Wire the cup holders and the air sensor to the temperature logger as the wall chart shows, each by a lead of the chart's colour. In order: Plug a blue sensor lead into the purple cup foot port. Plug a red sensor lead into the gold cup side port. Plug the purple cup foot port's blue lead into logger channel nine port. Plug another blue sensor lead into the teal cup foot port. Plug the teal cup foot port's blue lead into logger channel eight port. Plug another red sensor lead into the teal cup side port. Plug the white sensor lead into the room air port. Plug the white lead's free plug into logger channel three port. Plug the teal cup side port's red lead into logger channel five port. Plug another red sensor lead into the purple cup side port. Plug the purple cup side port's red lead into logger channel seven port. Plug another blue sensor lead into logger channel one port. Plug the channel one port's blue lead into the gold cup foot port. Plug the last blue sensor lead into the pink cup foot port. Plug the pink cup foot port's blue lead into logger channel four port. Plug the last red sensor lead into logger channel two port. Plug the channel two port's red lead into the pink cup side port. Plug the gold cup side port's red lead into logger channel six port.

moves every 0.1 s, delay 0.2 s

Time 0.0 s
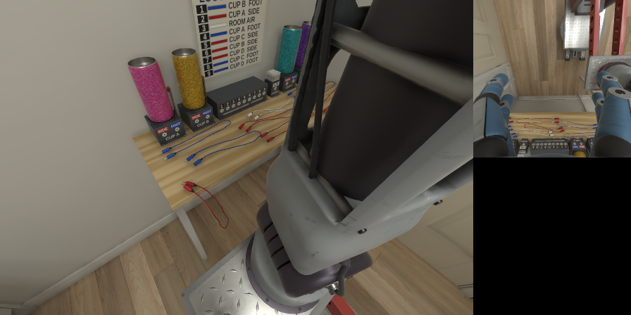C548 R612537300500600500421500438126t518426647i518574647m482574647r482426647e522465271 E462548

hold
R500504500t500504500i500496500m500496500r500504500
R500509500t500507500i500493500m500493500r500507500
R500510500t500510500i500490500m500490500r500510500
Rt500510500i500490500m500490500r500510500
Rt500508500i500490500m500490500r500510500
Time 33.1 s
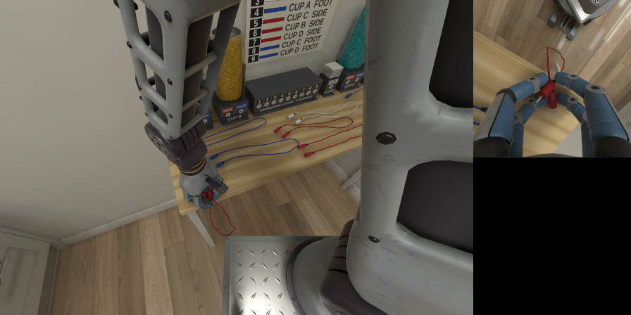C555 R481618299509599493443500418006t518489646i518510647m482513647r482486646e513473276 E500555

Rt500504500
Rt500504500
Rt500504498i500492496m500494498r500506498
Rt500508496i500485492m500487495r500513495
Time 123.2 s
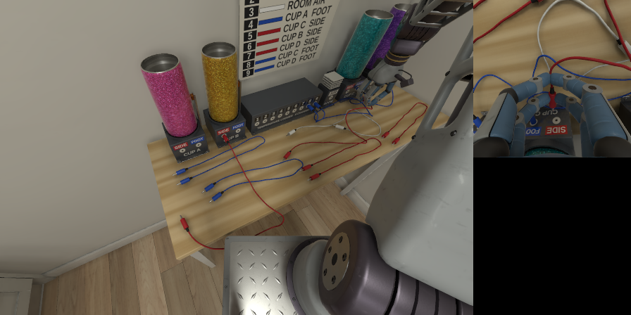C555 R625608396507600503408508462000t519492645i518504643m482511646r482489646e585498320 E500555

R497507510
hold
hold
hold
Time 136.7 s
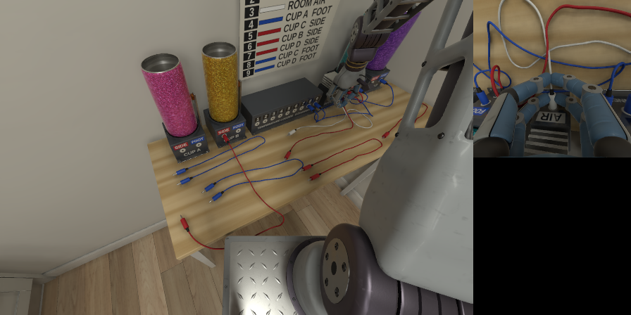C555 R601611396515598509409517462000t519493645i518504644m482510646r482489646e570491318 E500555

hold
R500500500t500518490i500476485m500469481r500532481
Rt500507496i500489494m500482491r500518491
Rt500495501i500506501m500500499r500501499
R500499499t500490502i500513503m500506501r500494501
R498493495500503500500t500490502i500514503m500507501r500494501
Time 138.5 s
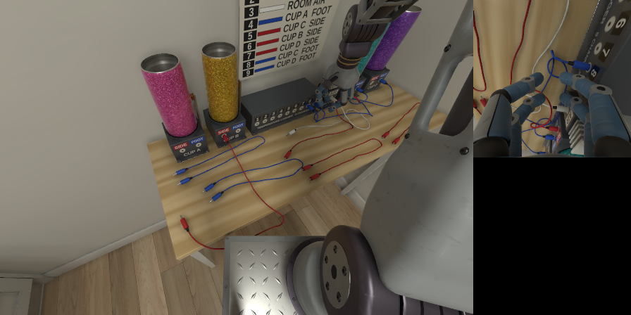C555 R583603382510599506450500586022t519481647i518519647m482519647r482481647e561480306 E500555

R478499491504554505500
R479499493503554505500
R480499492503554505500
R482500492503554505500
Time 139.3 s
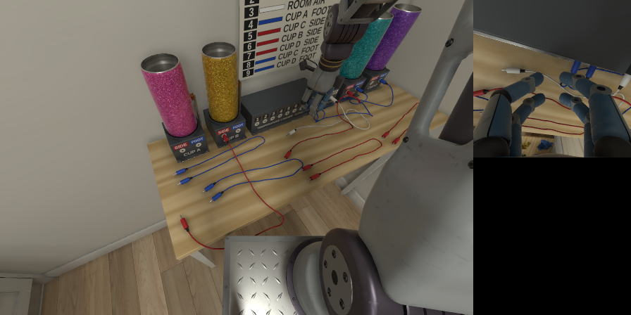C555 R566602375505600503584494555022t519481647i518519647m482519647r482481647e555477302 E500555

R486504491501556503500
R488505490500556503500
R490506490500554503500
R491506491500549502500
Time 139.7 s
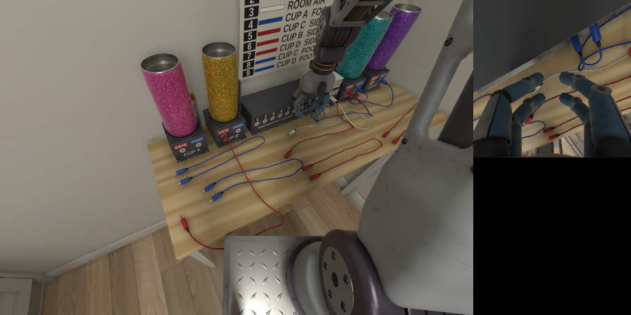C555 R560603371502600501598498480022t519481647i518519647m482519647r482481647e554476301 E500555

R493507493500540502500
R495509495500527501500
R496510497500514501500
R497507499500505500500
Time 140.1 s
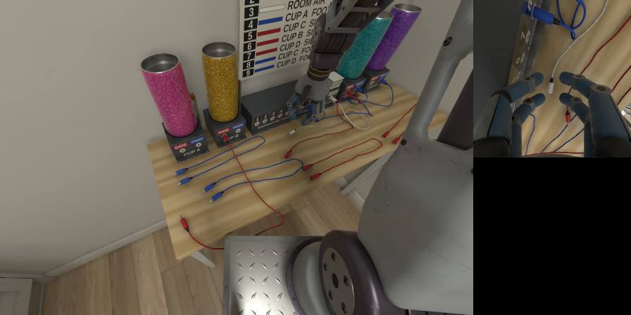C555 R557605368501600501571500430022t519481647i518519647m482519647r482481647e553476301 E500555

hold
R500500500500500500500
hold
hold
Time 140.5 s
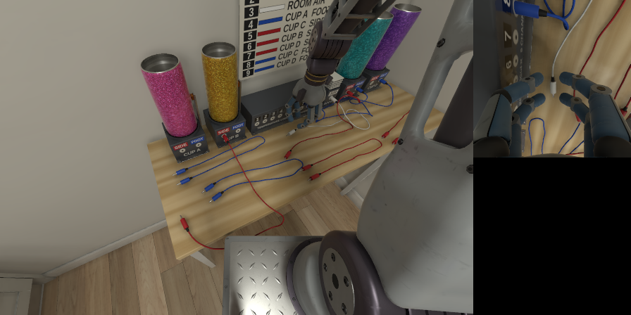C555 R556608367500600500561500421022t519481647i518519647m482519647r482481647e553476302 E500555

R501509500t500501500i500498500m500499500r500501500
R502518500499499500500t500505499i500492498m500493498r500508498
R502524500t500501500i500499500m500499500r500502500
R501522500t500502499i500496499m500496499r500504499
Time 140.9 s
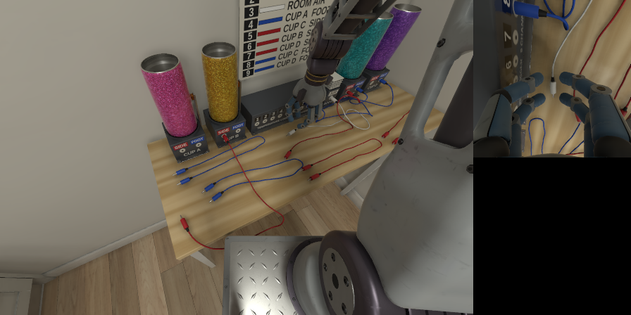C555 R556610367500600500561500421021t519481646i518518647m482519646r482481647e553478304 E500555

R501519500t500508497i500488496m500489496r500511496
R500514499t500502501i500498501m500499501r500502501
R500507500t500502501i500500501m500499501r500501501
R500504499t500497502i500503502m500503502r500498502
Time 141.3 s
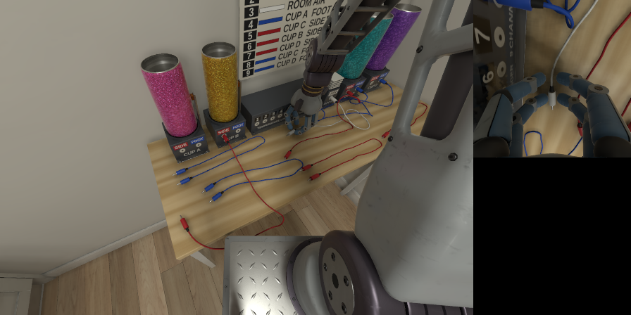C555 R557619367500600499562499421006t519487645i518509644m482511644r482490644e554481309 E500555

Rt500504498i500493497m500493497r500507497
Ri500491497m500491497r500508497
Rt500507497i500489496m500489496r500511496
R500502500500500500500i500492497m500488496r500512496
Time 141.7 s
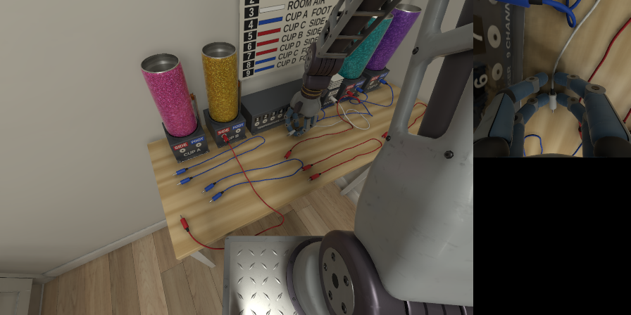C555 R557619367500600500562500421004t519488645i518508645m482513645r482488645e554481310 E500555

Rt500506498i500492496m500487495r500513495
R500500499i500490495m500486494r500514494
R500490499t500507497i500489494m500484493r500516493
R499480499500499500500t500509496i500487494m500483493r500517493
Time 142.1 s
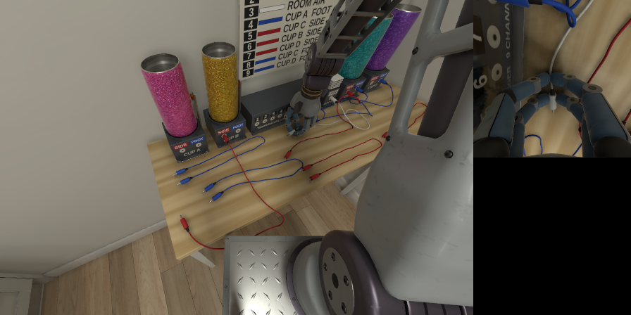C555 R557619367500600500562500421000t519490645i518505644m482512645r482489645e554481310 E500555

R497474500500493500500i500486493m500482492r500518492
R496477500500485500500t500510495i500485492m500481491r500520491
R494480501500472500500t500511495i500484491m500480491r500521490
R491483502500460500500t500512495i500482491m500478490r500522490
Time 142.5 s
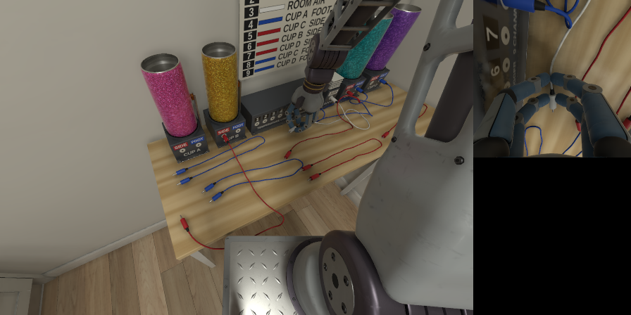C555 R556612367500600500567500425000t519490645i518505644m482511645r482489646e553478304 E500555

R489485502500451500500t500513494i500481490m500477489r500523489
R488488500500446500500t500514494i500480489m500476488r500524488
R487490498500443500500t500515492i500478487m500474486r500526486
R487491497500443500500t500514493i500478487m500473486r500528485
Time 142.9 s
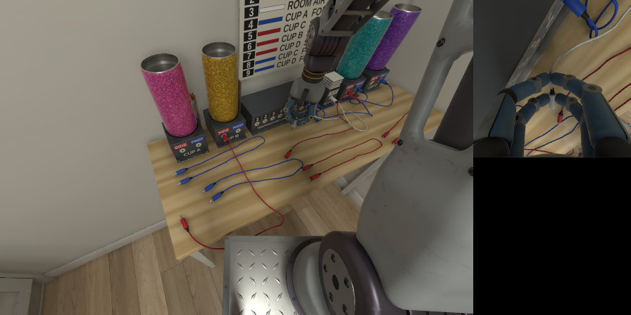C555 R553605368500600500596500474000t519491645i518505644m482511646r482489646e551475300 E500555

R487493495500443500500t500515492m500472485
R488494494500443500500
R488496492500443500500
R490497491500443500500i500478486
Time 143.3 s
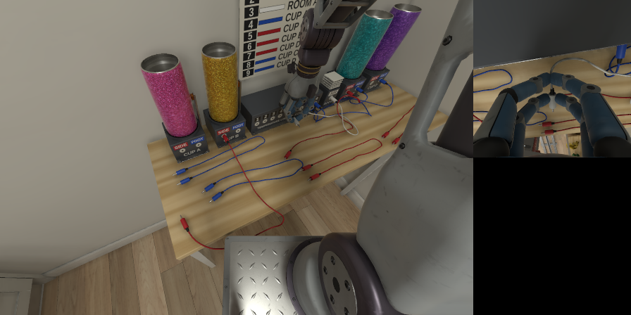C555 R547602366500600500586500551000t519493644i518503644m482511646r482489646e549474297 E500555

R491498490500443500500
R493498490500443500500
R494500490500443500500
R496501489500443500500
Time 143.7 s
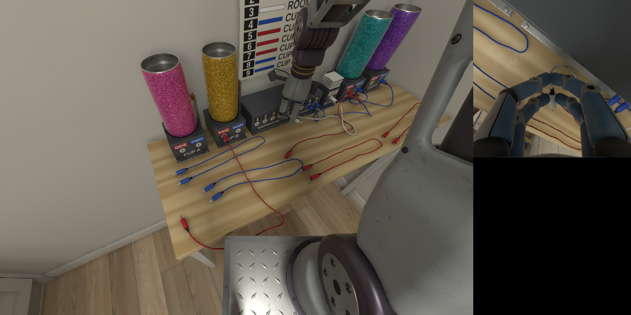C555 R543601362500600500524500597000t519493644i518503644m482511646r482489646e547472293 E500555

R497503489500443499500
R499503491500443499500
R500504492500443500500
R502505494500443500500
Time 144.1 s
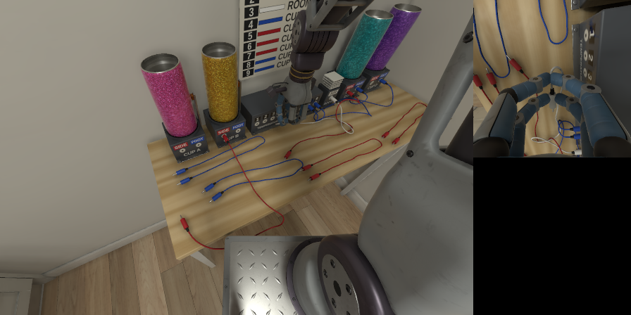C555 R542601358500600500447500585000t519493644i518503644m482511646r482489646e547471291 E500555

R502506495500444500500
R503508497500444499500
R503508500500447499500
R502510502500451499500
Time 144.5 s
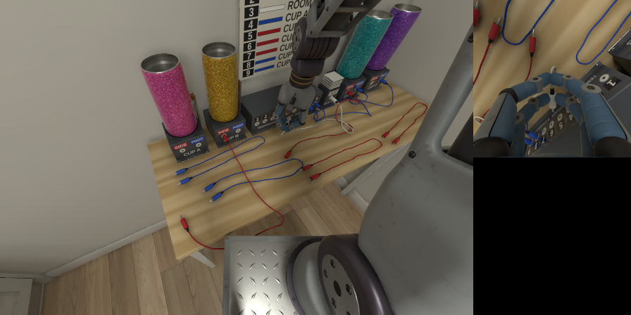C555 R542603356500600500403499523000t519493644i518503644m482511646r482489646e547471291 E500555

R500510504500462500500
R498511505500474500500
R496512508500487500500
R494513509
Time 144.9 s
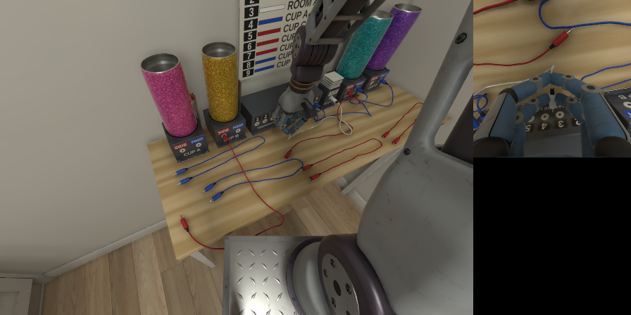C555 R543607357500600500407500462000t519493644i518503644m482511646r482489646e547473295 E500555

R496509506
R498503502
hold
hold
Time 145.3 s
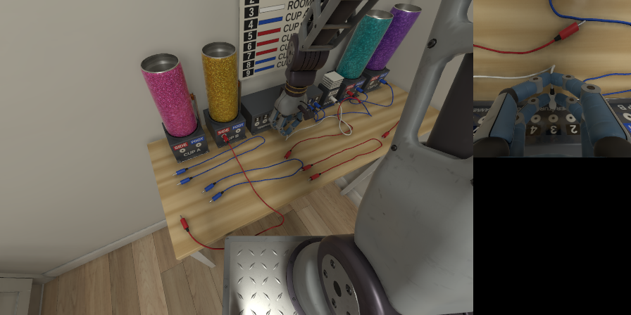C555 R541612359500600500410500456000t519493644i518503644m482511646r482489646e546475299 E500555

hold
R499499502502500501500
R499498503503500501500
R498498504502500501500
R497499506
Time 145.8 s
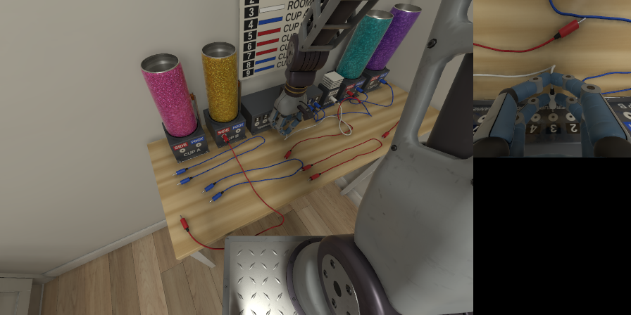C555 R541611360499600503410500456000t519493644i518503644m482511646r482489646e546475299 E500555

R497500507
R497500506
R497500505
R498500504
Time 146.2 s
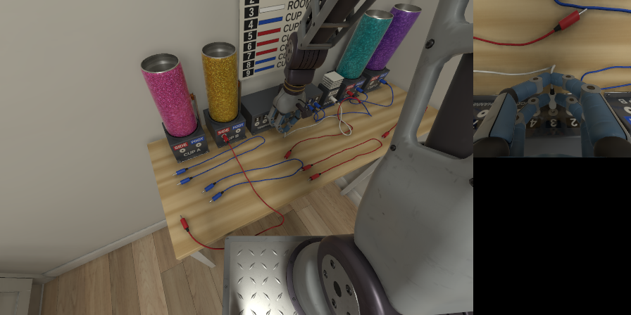C555 R540611362498600503410500456000t519493644i518503644m482511646r482489646e546475300 E500555

R499500503
hold
R499499502
hold
hold
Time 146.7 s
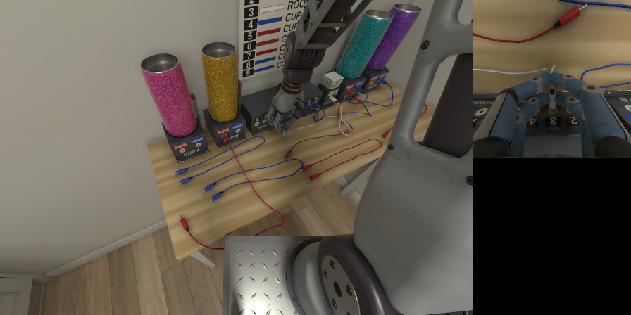C555 R539611363498600503410500456000t519493644i518503644m482511646r482489646e546476300 E500555

R499500504t499517491i500475484m500469483r500532482
R498500506t499519489i500472481m500467480r500534479
R497500507m500466479r500535479
R496499509t500520489
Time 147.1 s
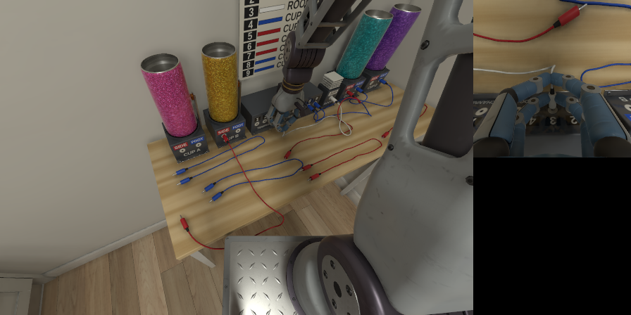C555 R539611363498600503410500456000t519493644i518503644m482511646r482490646e545476301 E500555

R495499510
R495499511i500471481
R497500508r500535478
Rm500466479
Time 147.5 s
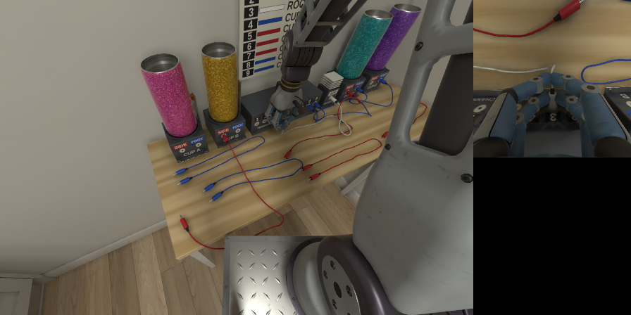C555 R538611365499600502410500456000t519493644i518503644m482510646r482490646e545477302 E500555

R499500503i500471480
R501500499
R501500499
hold
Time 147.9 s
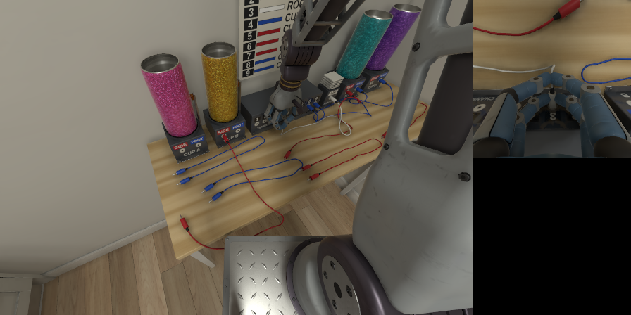C555 R538611365499600502410500456000t519493644i518503644m482510646r482490646e545476301 E500555

R500500500
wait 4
R501500499
hold
hold
hold
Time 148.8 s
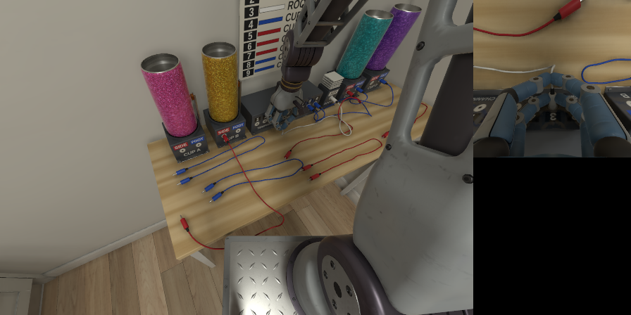C555 R538611365498600503410500456000t519493644i518503644m482511646r482490646e545476301 E500555

R501500498
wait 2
Rt499517490i500474483m500469482r500532481
R500500499t499507496i500489493m500482491r500518491
R500500500t499495501i500507501m500499499r500500499
R501499499500501500500t500490502i500514503m500506501r500494501
R501493496500504500500t500490502i500516503m500506500r500493500
R502486493500509500500t500496502i500508502m500503501r500496501
R500485492499520501500t500497500i500505500m500504500r500496500
